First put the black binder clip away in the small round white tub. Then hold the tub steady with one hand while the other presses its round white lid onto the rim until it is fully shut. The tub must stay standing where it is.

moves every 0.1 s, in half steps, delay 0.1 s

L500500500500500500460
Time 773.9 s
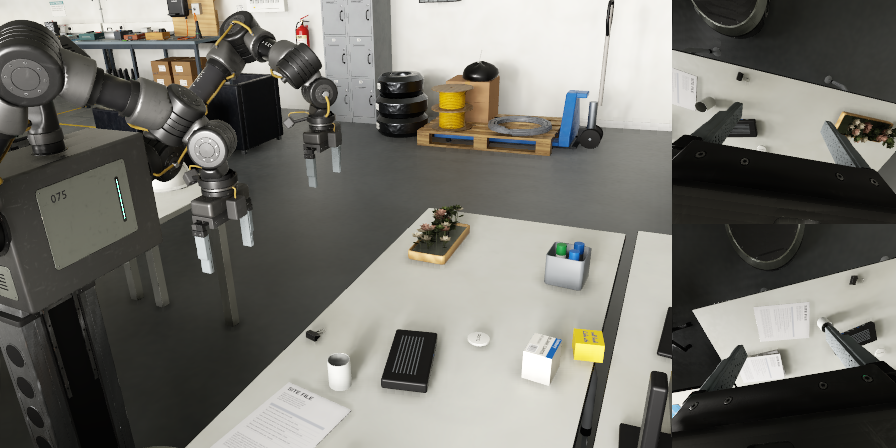C523 R442622502500600500548500587110e383525478 L486622609500600500548500588110e439537649

L500510497495504497460
L500524494489508493460
L502548490477518485460
L505570488465526477460
L504582483458532475470
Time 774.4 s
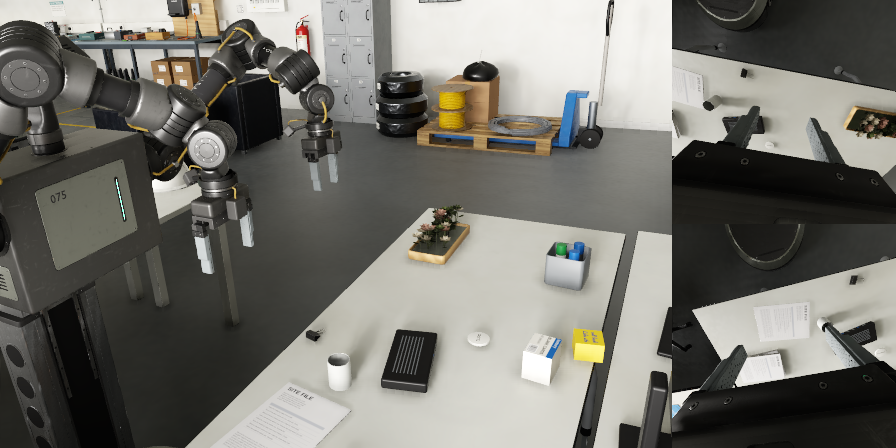C523 R442622502500600500548500587110e383525478 L486628607506599489555505583059e438543655

L503578485461530476500
L503570485464528476500e475656585
L502564480468526478500e470620560
L502558477470524481500e469558534
L500556482473524484500e473514518
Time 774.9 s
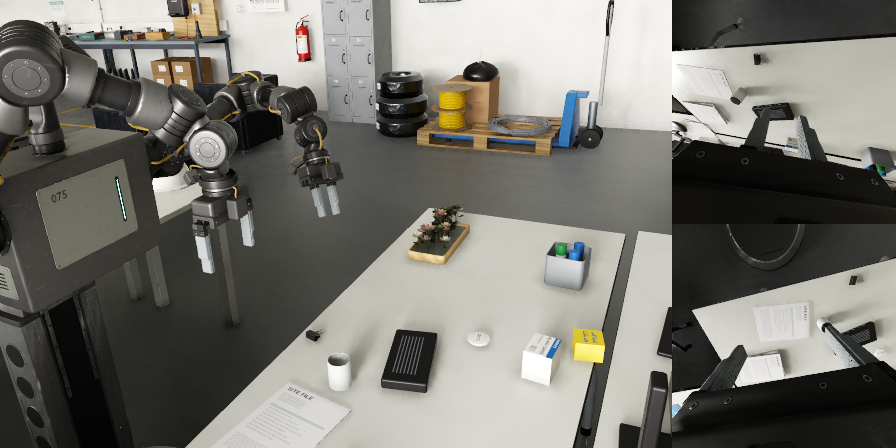C523 R442622502500600500548500587110e383525478 L487646603518588456576516563036e433577678

L497562479476534484500e489522512
L495572470477546485500e514550501
L496578461484556487500
L495578457491560489500
L495574457494562490500
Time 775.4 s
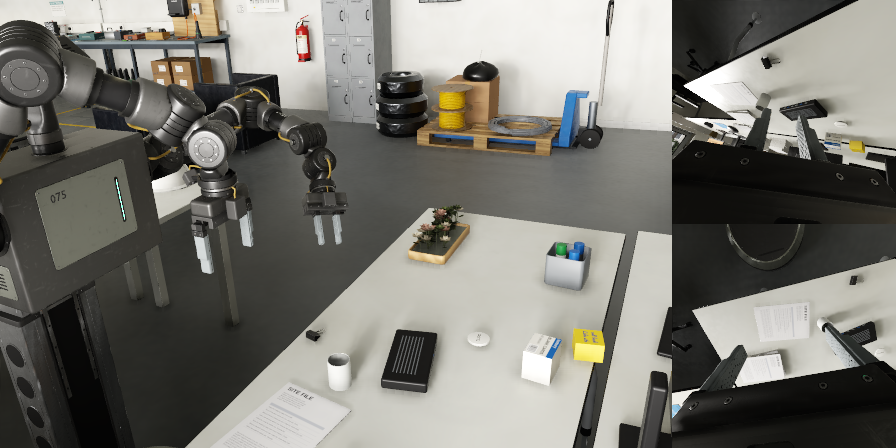C523 R442622502500600500548500587110e383525478 L486663596507576436595515528036e434589680

L491572455495562491500
L491572455495562491500e562624431
L491572455497564490500e570588419
L494572456497564490500e575554412
L492570457498564491500e575532407
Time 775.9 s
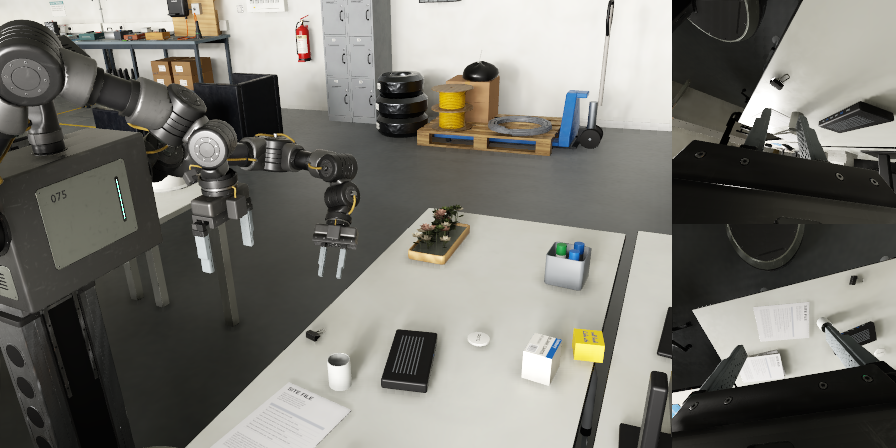C523 R442622502500600500548500587110e383525478 L484682585477573436596508474036e448620667

L493568461498560491500e573514406
L494564466498556491500e564504409
L496550474498542491500e551498427
L499532483499528493500e534496450
L499516493500514497500
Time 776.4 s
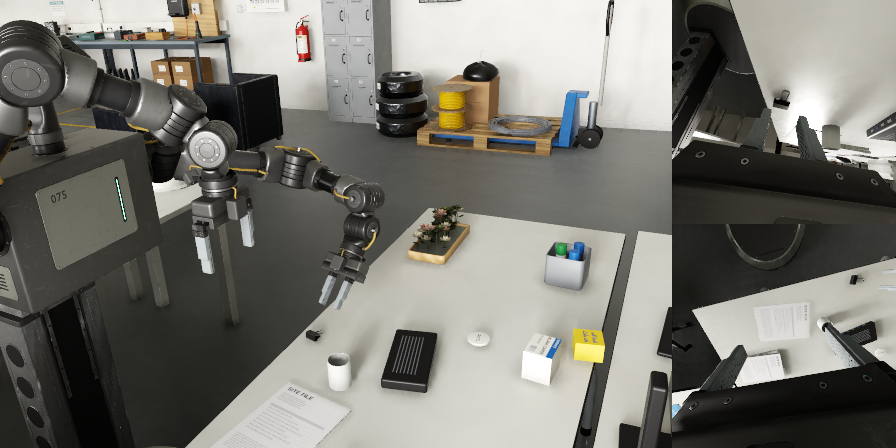C523 R442622502500600500548500587110e383525478 L483696576456574449576501435036e464624645

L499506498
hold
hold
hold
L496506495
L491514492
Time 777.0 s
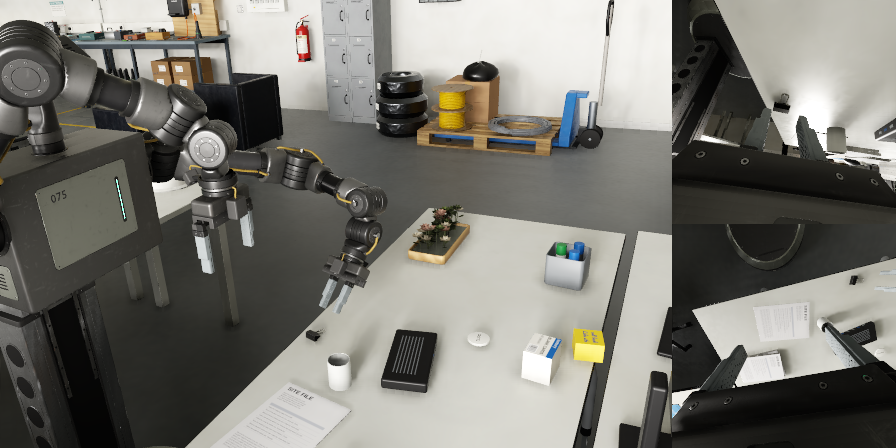C523 R442622502500600500548500587110e383525478 L483698576454574451573500432036e466624641

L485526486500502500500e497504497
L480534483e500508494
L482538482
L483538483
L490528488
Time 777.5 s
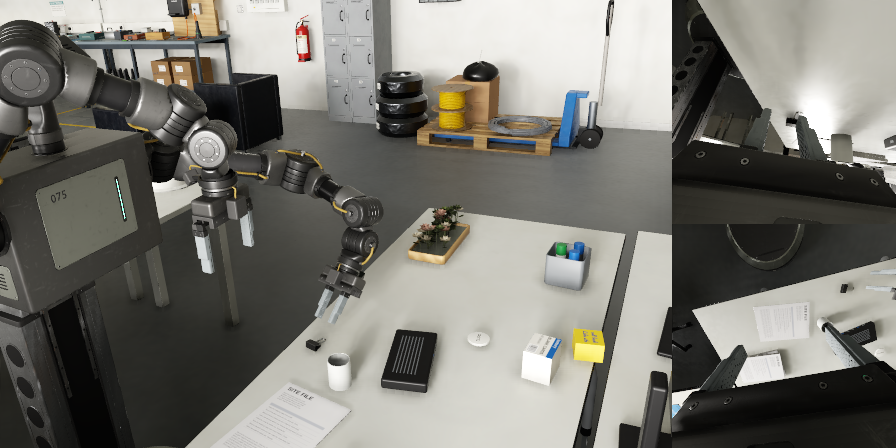C523 R442622502500600500548500587110e383525478 L479704573454574452573500431036e466626640

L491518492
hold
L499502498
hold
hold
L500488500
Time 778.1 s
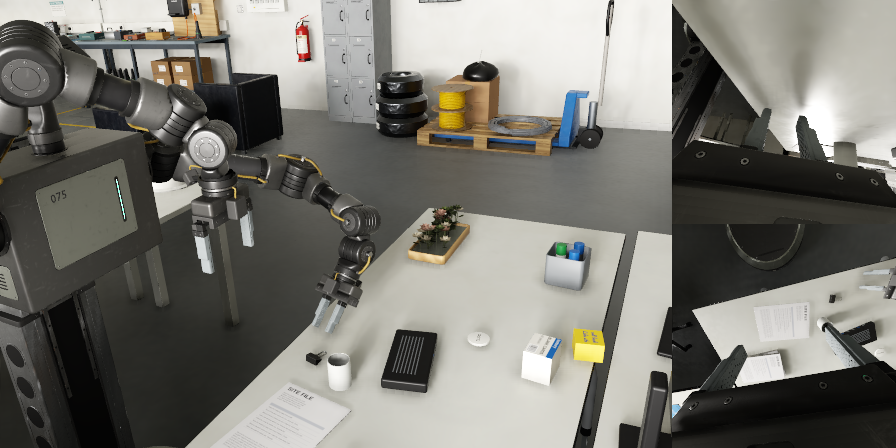C523 R442622502500600500548500587110e383525478 L478709571454574451573500431036e465629639

L500476497
L502466480
L502468462
L502478443
L504492434500498500500
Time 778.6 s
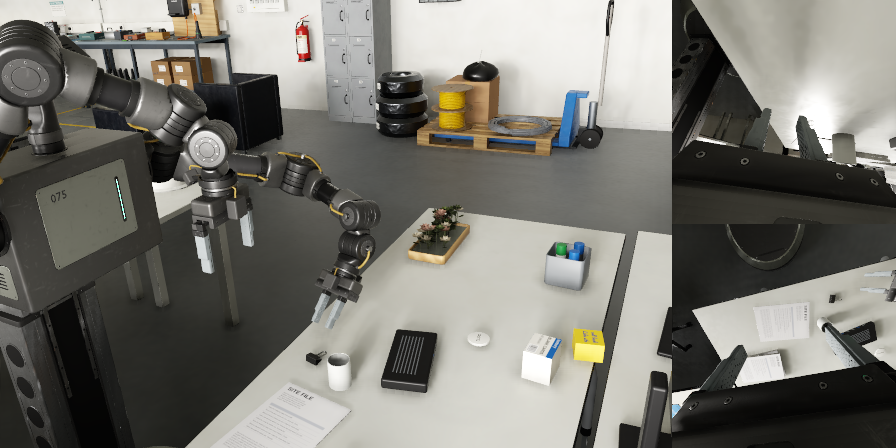C523 R442622502500600500548500587110e383525478 L478703568454574451573500431036e466627639

L504498428
L504502431
L503516445
L501532465
L501536483
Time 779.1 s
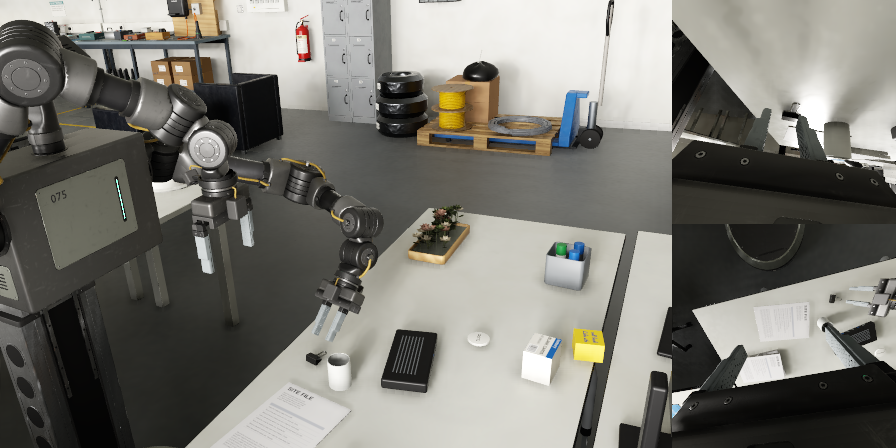C523 R442622502500600500548500587110e383525478 L479703552455574451573500432036e470630628

L500526494
L500512500
L498504501
hold
hold
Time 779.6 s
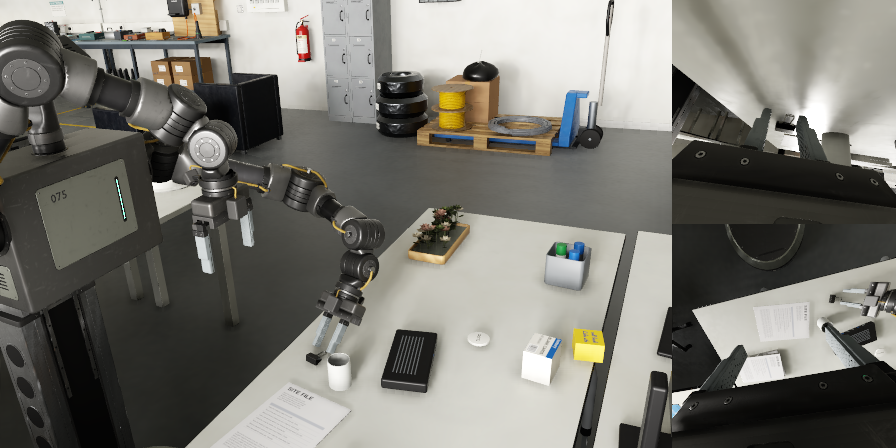C523 R442622502500600500548500587110e383525478 L479709550455574451573500432036e470633624

L501500489500498500500
L500500479
L500500479
hold
hold
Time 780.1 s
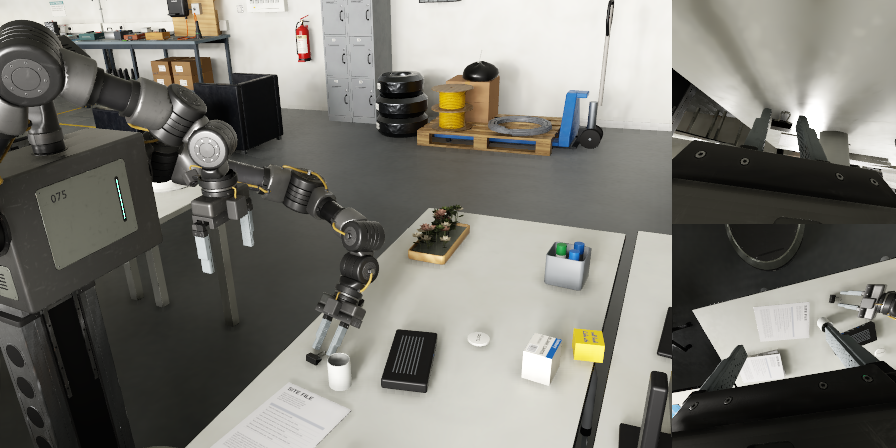C523 R442622502500600500548500587110e383525478 L479709546455574450574500433036e470634622

hold
L501498502500500500464
hold
hold
L497500500
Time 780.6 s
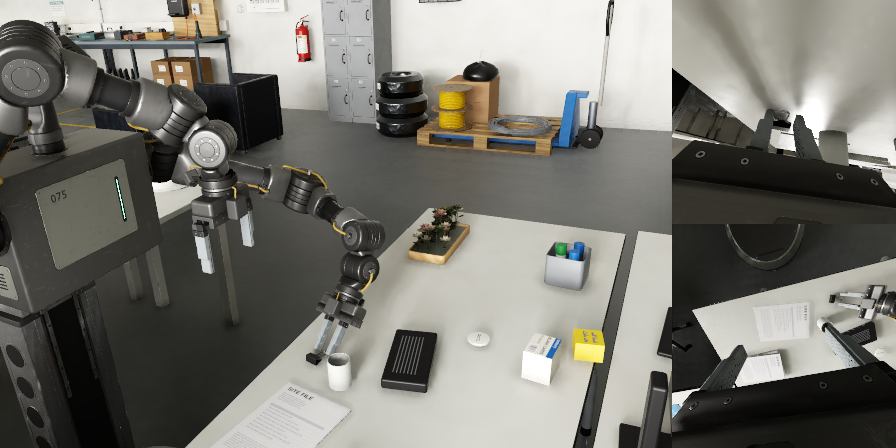C523 R442622502500600500548500587110e383525478 L479709547455574451574500433021e470633622

hold
hold
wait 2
L502478496500502497500
L503456492501506492500
L505438488500520479500
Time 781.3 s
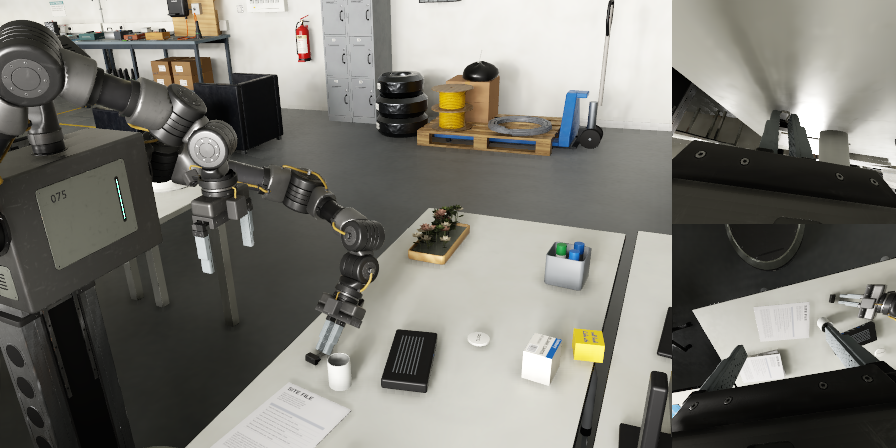C523 R442622502500600500548500587110e383525478 L479708546455575451574500432013e470633622

L505436485500532466500
L507450484499540456500
L508468485499544453500e518452490
L508480488499546453500e518452487
L511478488501544452500e515452490
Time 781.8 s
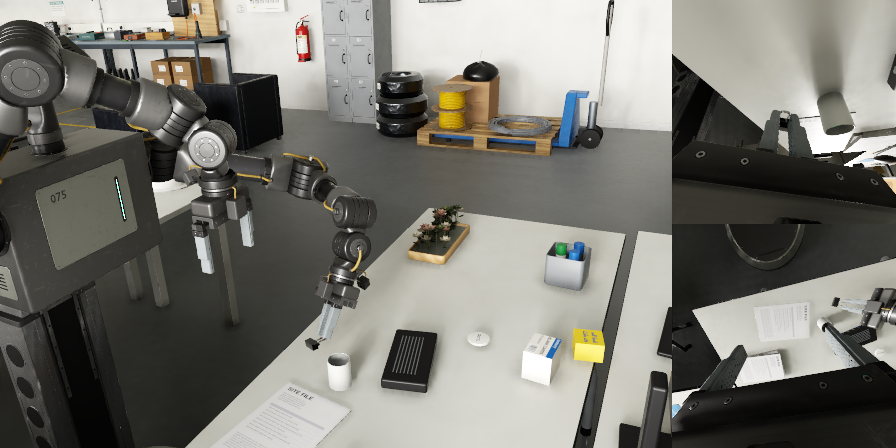C523 R442622502500600500548500587110e383525478 L480695543467586460551481416013e474623622

L510480487501544452500e509468492
L510478487501544452500
L510478487501544455500
L511478485499544453500
L510478484499544453500
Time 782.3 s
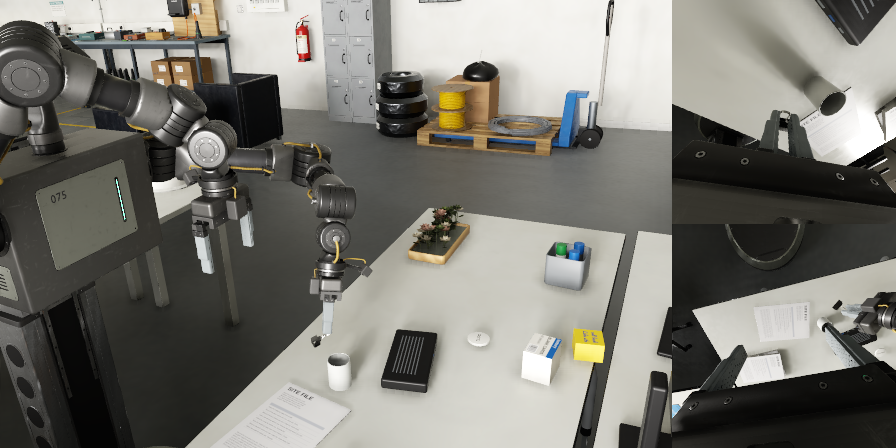C523 R442622502500600500548500587110e383526478 L483690540491595469505469405013e476615620

L510478484499544453500
L511474482501544452500
L511476482501544452500
L510474481499544453500
L509476479499544453500
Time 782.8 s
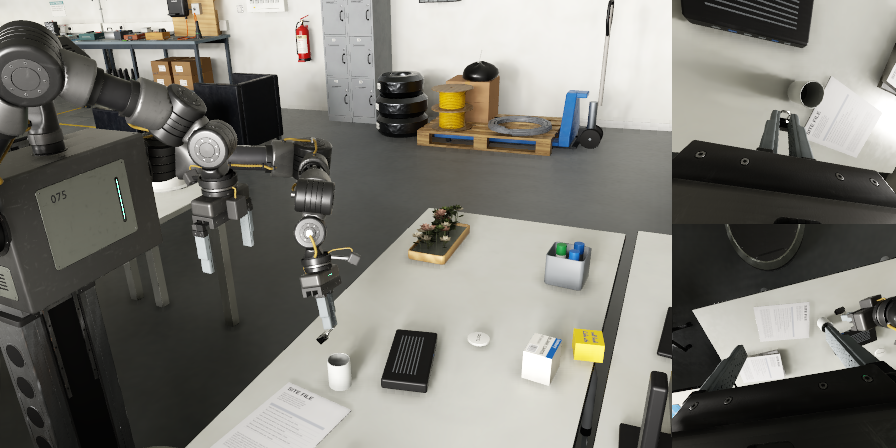C523 R442622502500600500548500587110e383526478 L486684536517593467458477412013e477612618

L509480474499542456500
L510488468500538460500
L510496468501528470500
L506502474499518480500
L504504486
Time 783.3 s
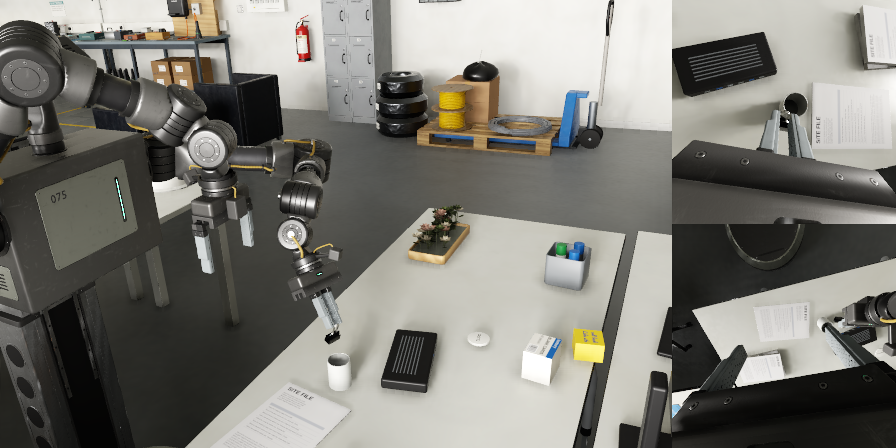C523 R442622502500600500548500587110e383526478 L488680529536584458427497432013e477613618

L502502496
hold
hold
hold
L502500490502500499500
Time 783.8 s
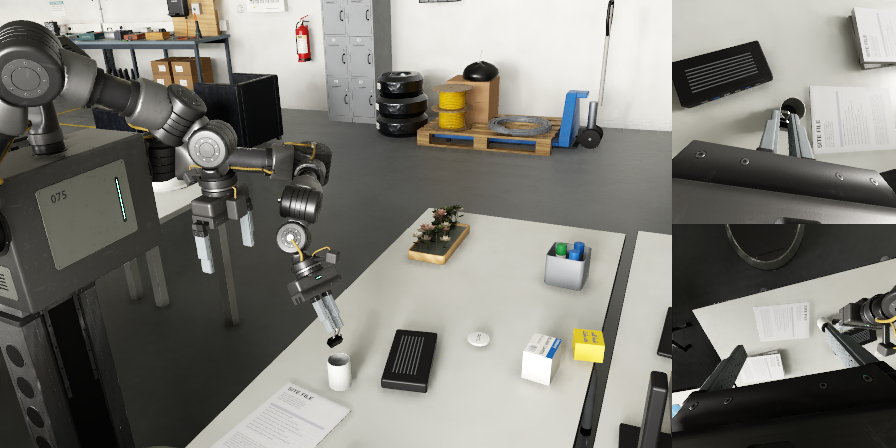C523 R442622502500600500548500587110e383526478 L488681527537582456425499434013e477614618

L505502478
L509504461
L508510451
L509526458
L506542474502500499500
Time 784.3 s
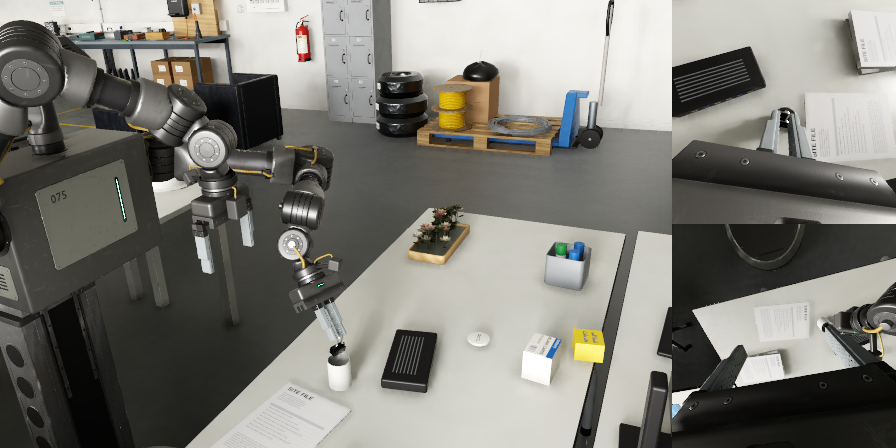C523 R442622502500600500548500587110e383525478 L490682520538582457425500434013e478615611

L502552490
L500548497
L500538500
L499524498
hold
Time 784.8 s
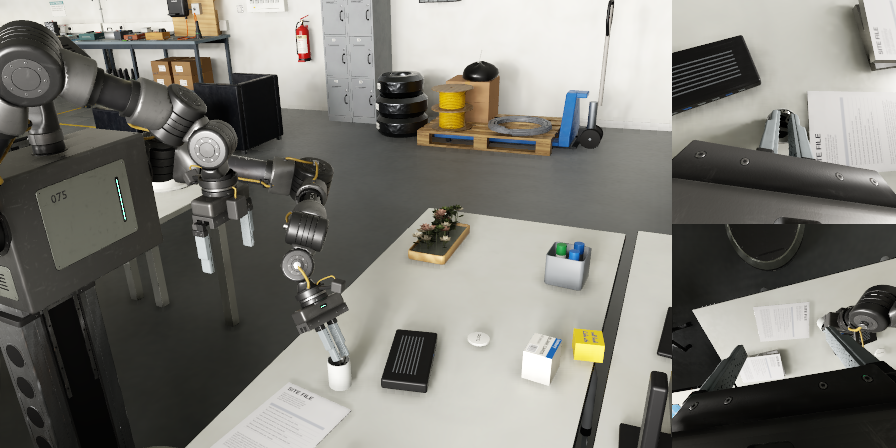C523 R442622502500600500548500587110e383526478 L491693517538582457425501434013e476623608

hold
hold
L501500502500500500510
L500500500500500500506
L500500500
hold
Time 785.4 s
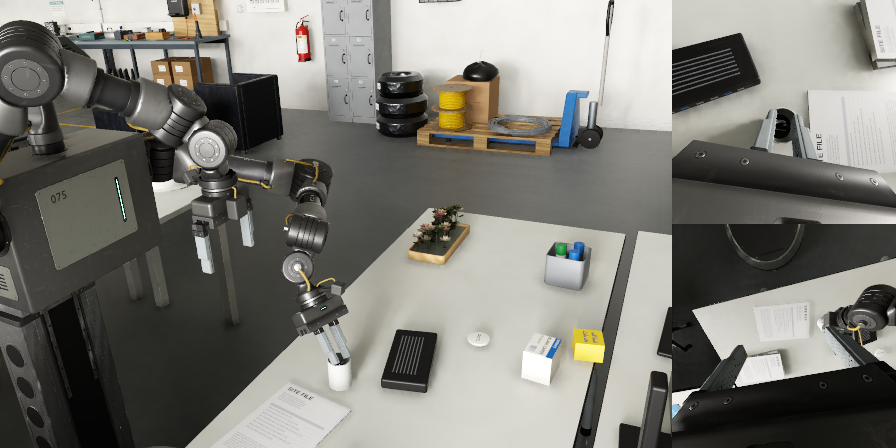C523 R442622502500600500548500587110e383526478 L491694517538582457425501434022e476624608

hold
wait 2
L500492500
L500484500
L500472500
L500470500
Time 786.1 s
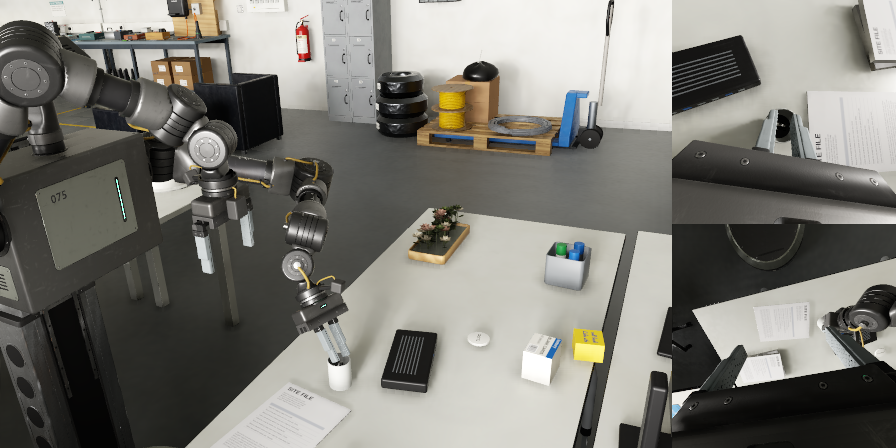C523 R442622502500600500548500587110e383526478 L491692517538582457425501434019e476623608

L499478498
hold
L500498500
hold
hold
R504512502507508502466 L515490508499498498540
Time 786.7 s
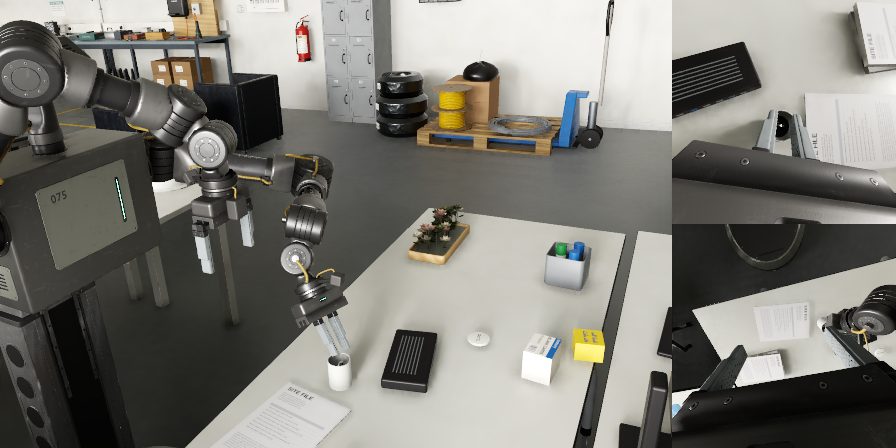C523 R442622502500600500548500587110e383526478 L491689517538582457425501434019e477620608

R510526505514516504500 L536484517497496497540
R519548507526530506500 L571490534496490495540
R529562509536538509500 L598504547494486492540
R535572510540544510500 L615514557492484491538
R533572511540546510500 L618516557492484491500
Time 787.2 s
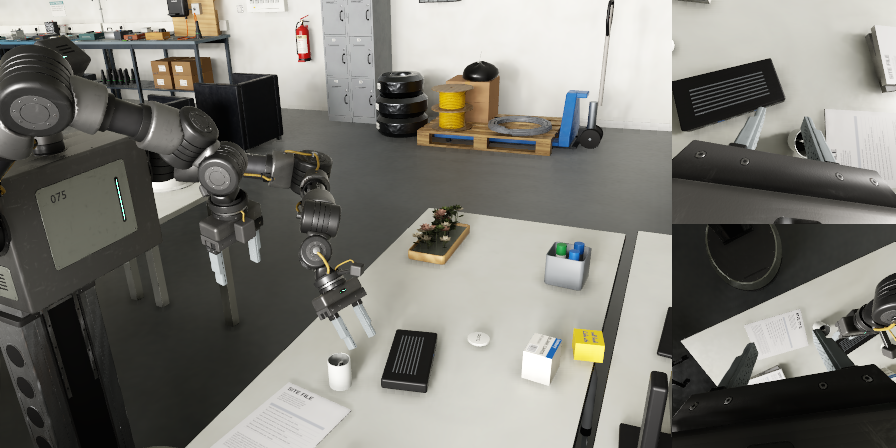C523 R446632504497598519566487574076e390534466 L506687524544579457429501429058e476620615

R533572511540546510500 L617516560492482491500
R533570511542546509500 L617516560491482489500
R536570511542546509500 L617518560491482489500
R538570510542548509500 L620518560491484489500
R538568510540546510500 L617518560492484491500
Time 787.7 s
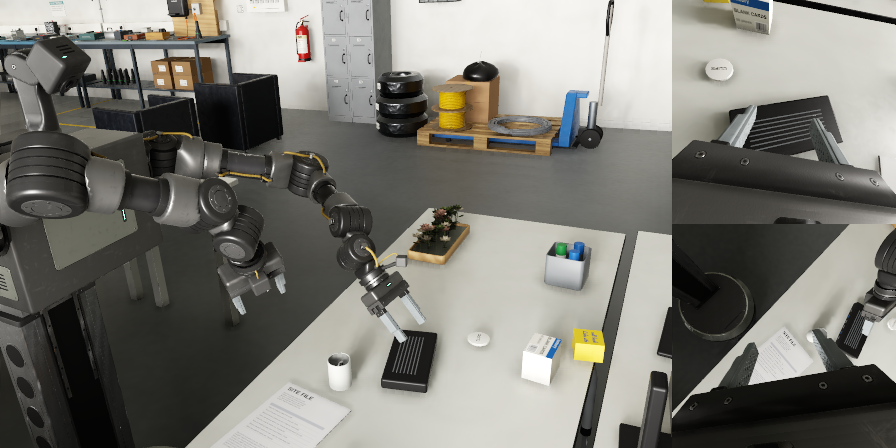C523 R455649507503586552590475536076e398559444 L535692538556573460441501420074e474623623

R539568509542546509500 L614520560492484491500
R539566509542546509500 L606520554492486491500
R538566507542546509500 L593522547495488491500
R539566506542546509500 L570520535498492494500
R541568505542546509500 L544514520497496497500
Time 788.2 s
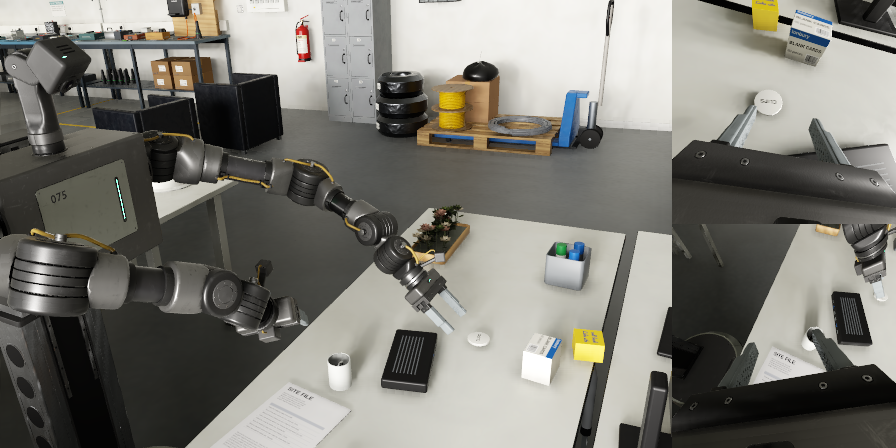C523 R465666509522564573597478490076e399589429 L561697552565566463450500413074e473627619

R545570504542546509500 L521506509499498498500
R549576502539546509500
R556580504533538508500 L500500500
R562580505526532506500
R552562505518520503500
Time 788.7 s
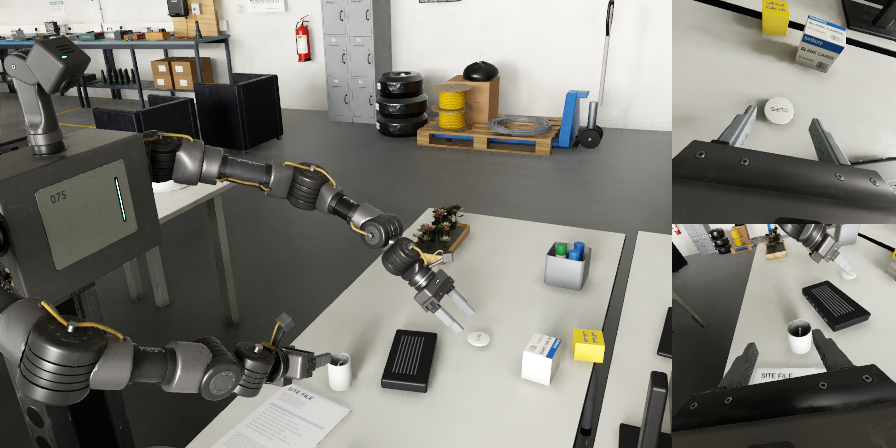C523 R477685509545543579588496452076e394622428 L565698554566566463451500413074e474628616

R535540504510512499500
R517518501504506499500
hold
hold
hold
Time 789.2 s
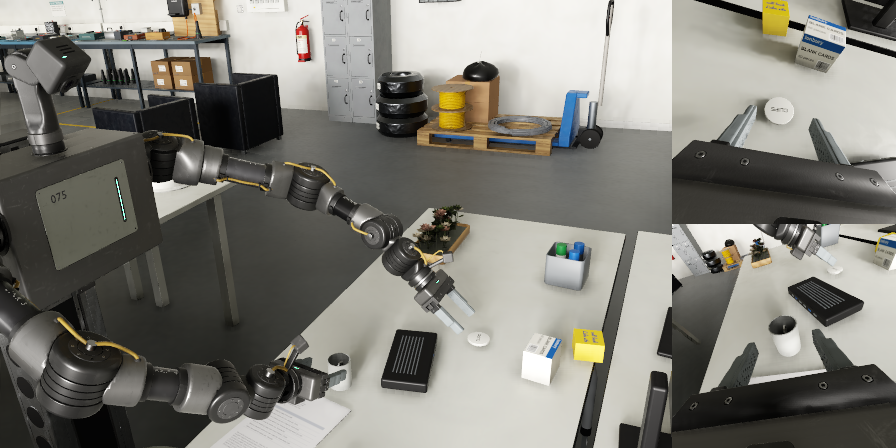C523 R483692509551538577583500445076e395634435 L565698554566566463451500413074e474628615

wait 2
R505506509 L506504498
R510514518 L512512495
R520528533 L522526492
R525538542 L529534494
R528542545 L529536491
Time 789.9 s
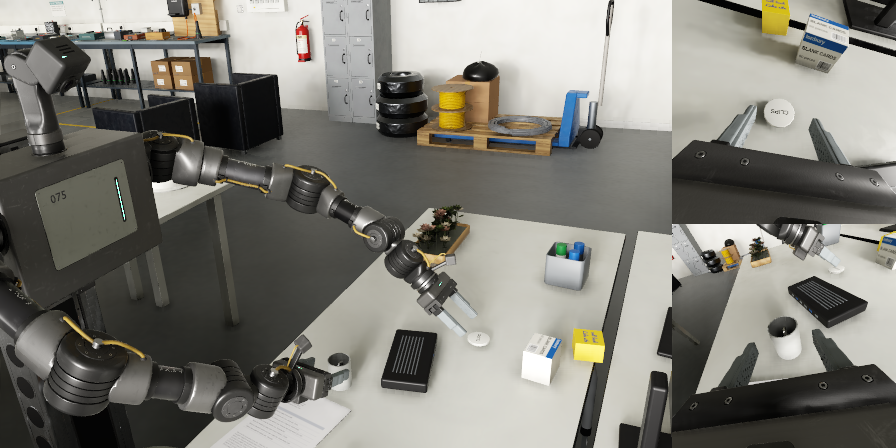C523 R485695512551538577583500445076e396636439 L567701553566566463451500413074e474630611

R524538540 L525534492
R518528530 L518526493
R510518518 L512514495
R506508508 L506506498
hold
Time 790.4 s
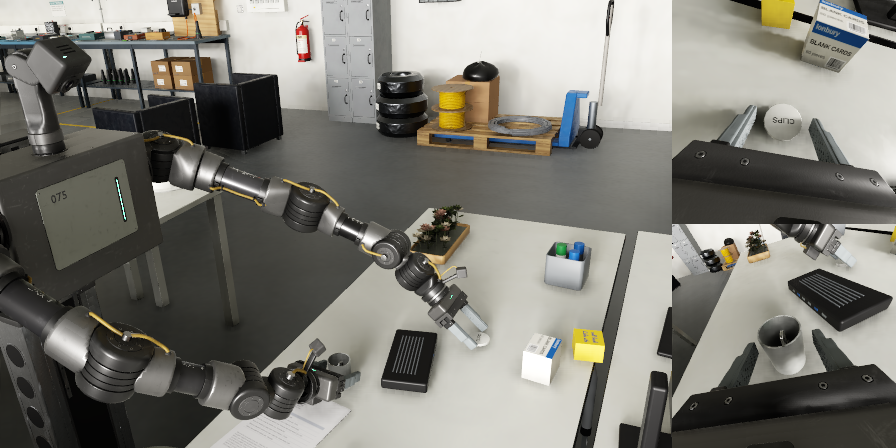C523 R490703521551538577583500445076e400642454 L573708551566566463451500413074e473635593

hold
hold
R499500498500500500468 L500498500500498500460
L500498500500498500460
L500500500500500500460
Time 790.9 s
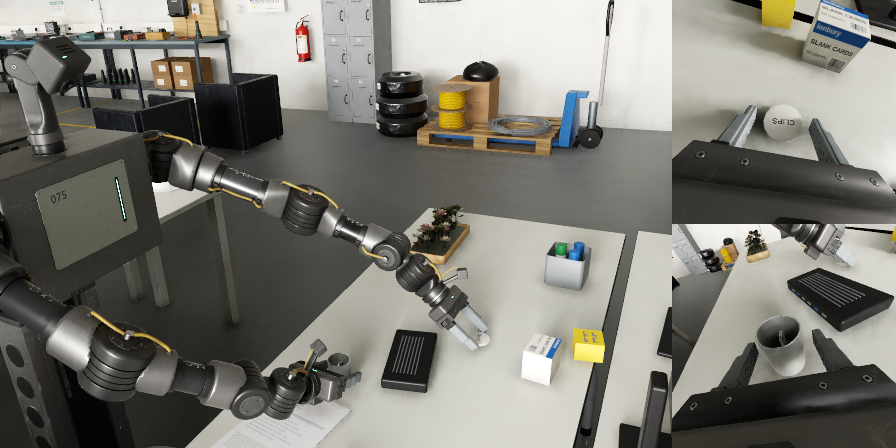C523 R491703521551538577583500445075e400642454 L573708551566566464452500412074e472635592

hold
L499500498500500500460
L497500500500500500490
L498500501500500500490
R500500500500500500494 L501500502500500500490
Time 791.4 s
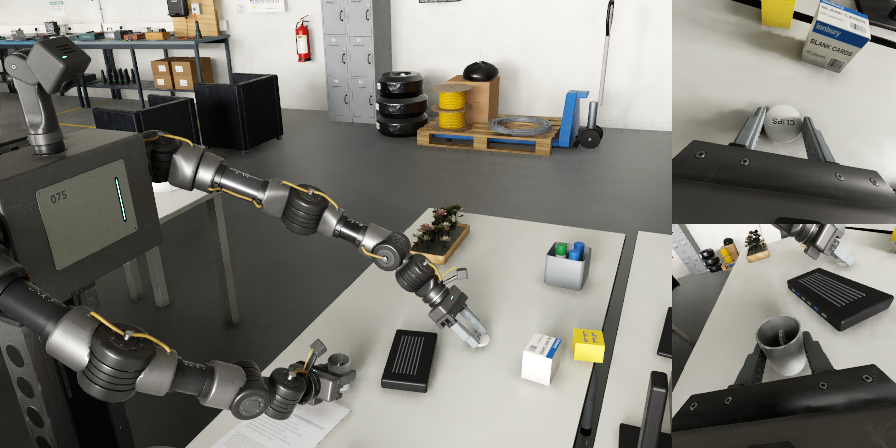C523 R490703521551538577583500445049e400642454 L573708551566566464452500412051e472635592

hold
hold
hold
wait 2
L493478498500502500500
L483458496500506500500
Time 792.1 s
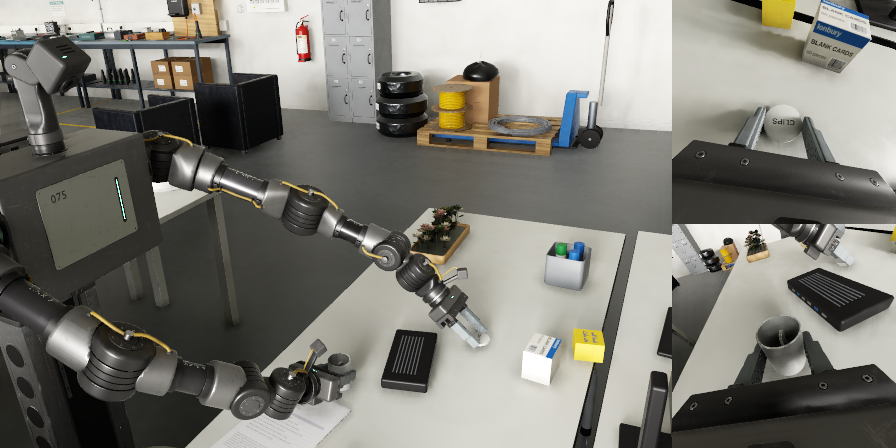C523 R490703521551538577583500445049e400642454 L573708551566566464452500412051e472635591

L460444490499516498500
L431446480500528500500
R498500501 L406450473500538500500e497456610
L385458467498546501500
L368468463498552501500
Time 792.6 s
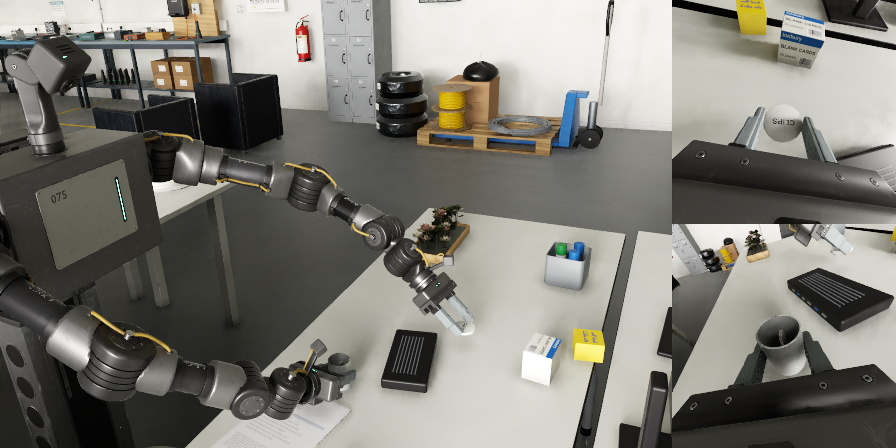C523 R491703521551538577583500445049e400642455 L561697547560565454438501421051e474627616

L361472461498556501500
L361470461498556501500
L363472462498556501500
L361472464500556500500
L358474463500556500500
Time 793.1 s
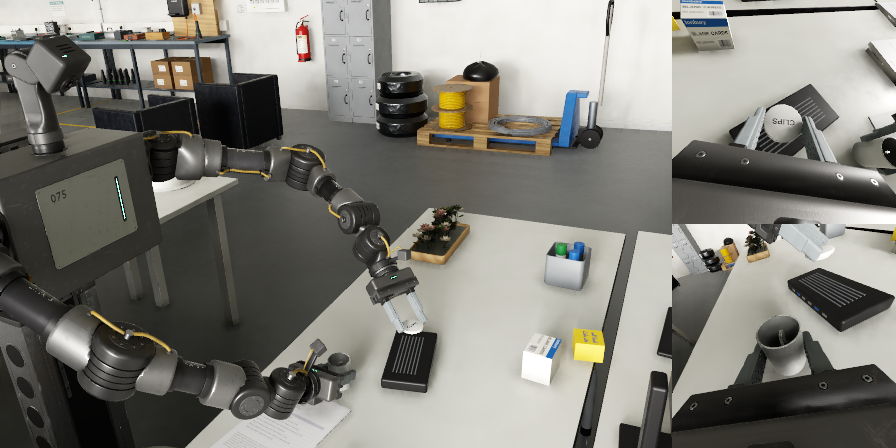C523 R490703521551538577583500445049e400642455 L529689539534565432411500455051e471620633

L362478465500552503500
L372486467500546503500
L391494474498536501500
L423500481500522500500
L454502489500512500500
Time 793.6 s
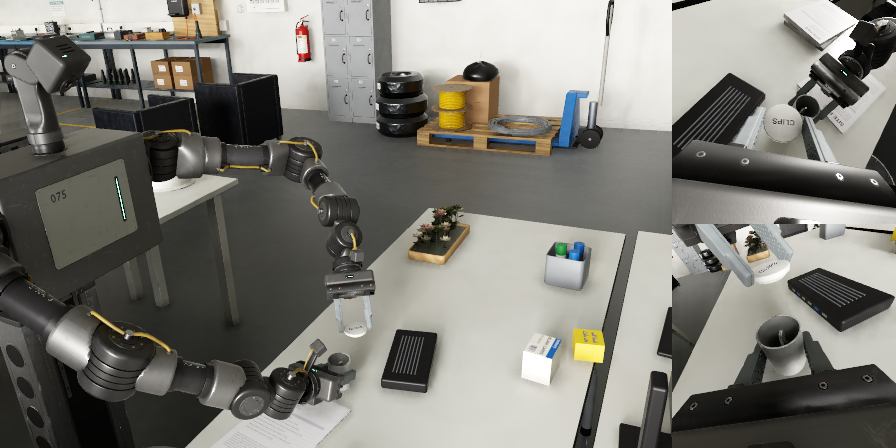C523 R490703521551538577583500445049e400642455 L497685532506565424400500493051e469617638

L482502494
hold
L500500500
hold
L499500498
L499502490
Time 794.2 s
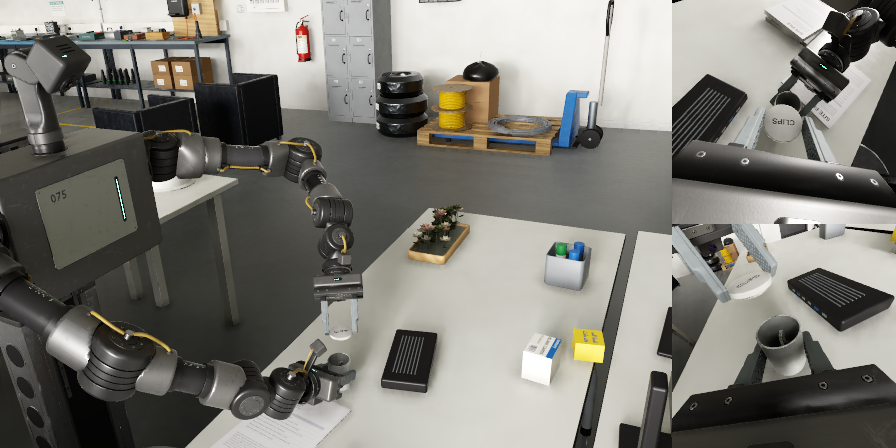C523 R490703521551538577583500445049e400642455 L491685530501565424400500498051e469618638

L497504481
L496508464e514504467
L494510450501500502500
L493514446
L492518451
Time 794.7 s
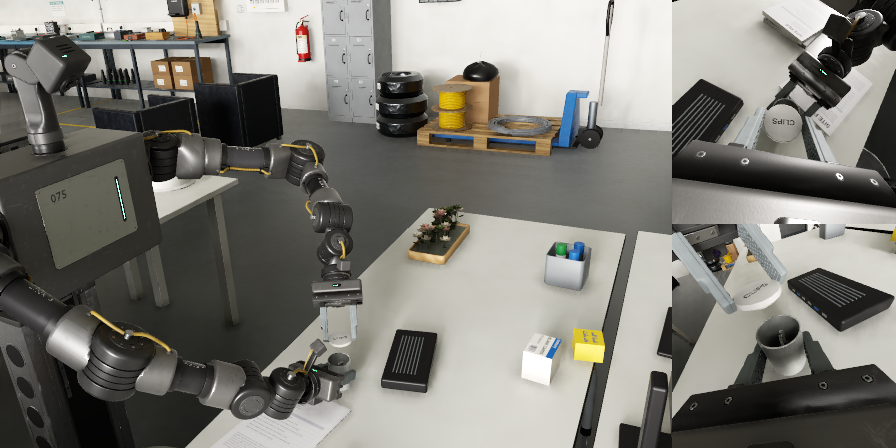C523 R490703521551538577583500445049e400642455 L490687524501565424400500498051e471619633

L494520471
L497518487
L500512500
hold
hold
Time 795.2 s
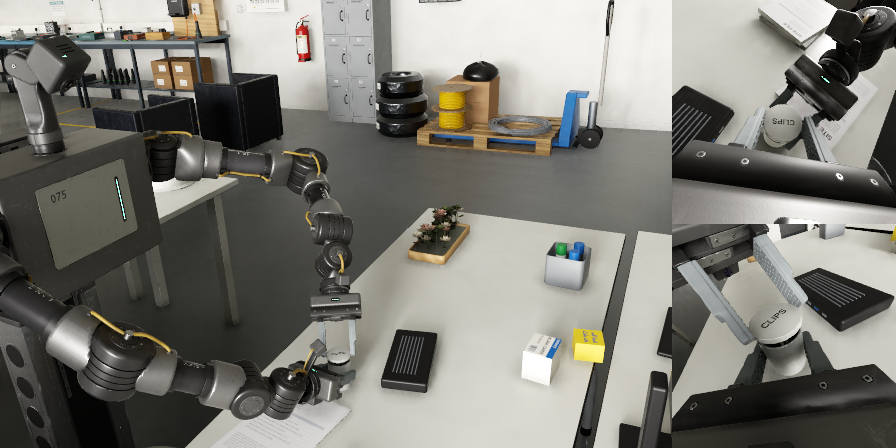C523 R490703521551538577583500445049e400642455 L489691518501566425400500498051e473622626

hold
L500502500
L501510502
L500516500
L500518500
L500514500
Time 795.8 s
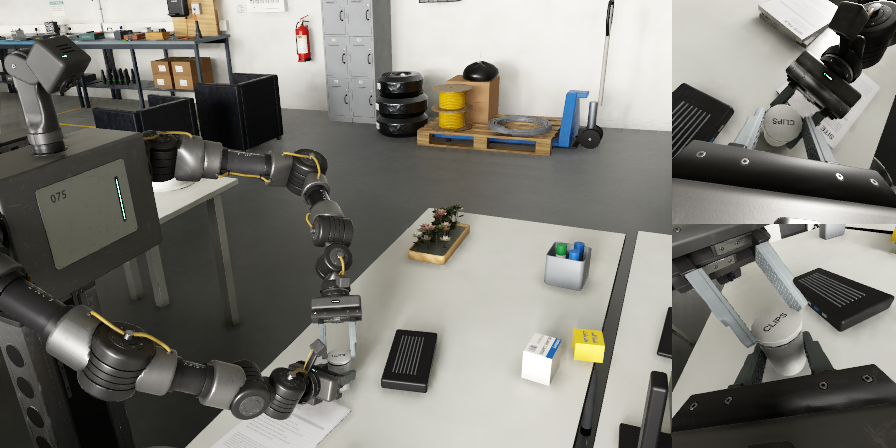C523 R490703521551538577583500445049e400642455 L489693518501566425400500498051e473623626

L500516500
L498518501
hold
hold
hold
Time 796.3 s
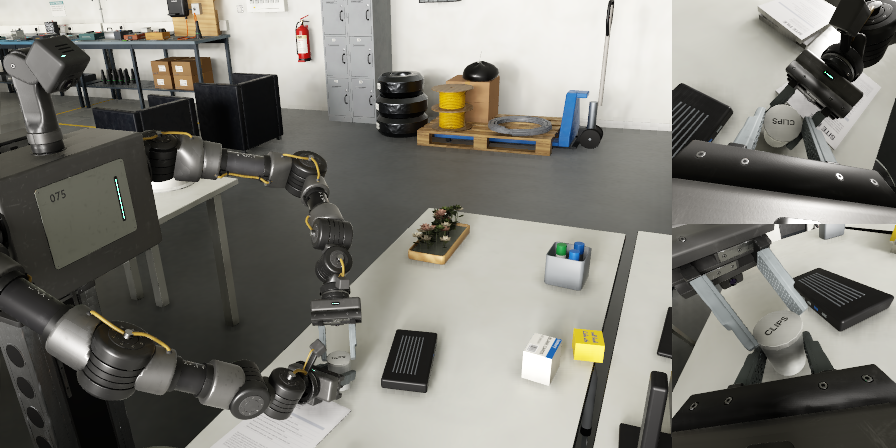C523 R490703521551538577583500445049e400643455 L489693517501564423400500498051e472624626

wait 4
L501518502
hold
hold
R500498500500500500526 L500512503504500502523
L500506503
L501504502
hold
hold
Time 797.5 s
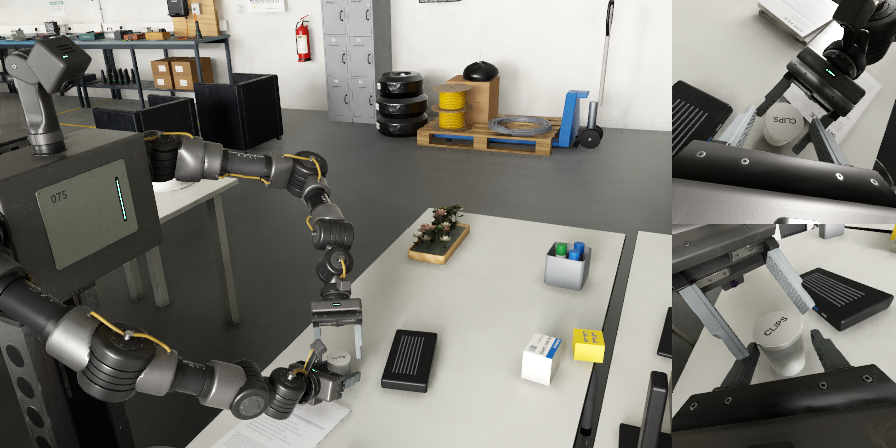C523 R491703521551538577583500445075e400642454 L489694518500566424400499499074e472624626

hold
hold
hold
R495496491 L498486507499500498500
R486488480 L497470515
